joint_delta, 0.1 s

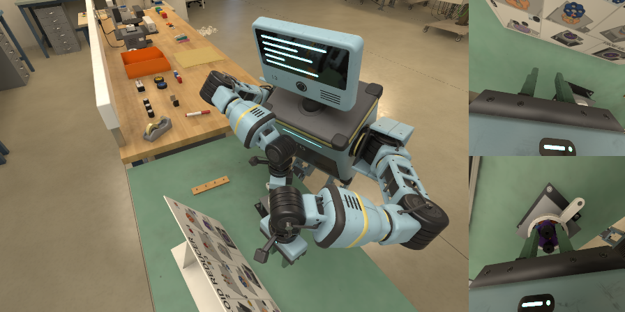R joints 155 3 -106 101 -59 72 146, 390 58 110, 0 0 -100, -83 -55 0, 34. L joints 135 34 -84 81 99 -105 -142, 579 212 163, 0 0 -100, -17 -99 0, 34. Torso joints 338. Base. Camera 860 370 809, -50 -54 -68, -70 71 -5

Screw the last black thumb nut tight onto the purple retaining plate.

R502501502500501501500500 B500500500
